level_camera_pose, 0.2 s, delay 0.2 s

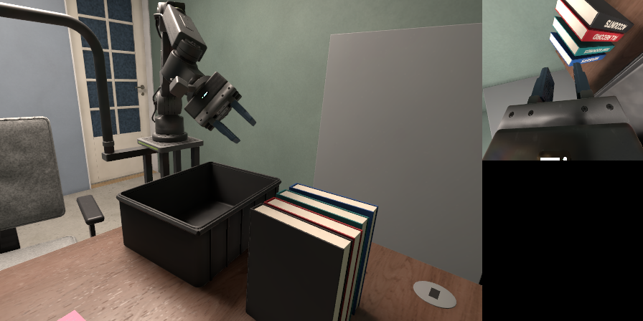R 2 94 522, 71 56 -43, -65 75 -11, 36. Camera 425, 1 29 96, 100 -3 0
R500524381571556457435575489036

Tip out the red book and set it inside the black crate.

R515533363574560471434556450036
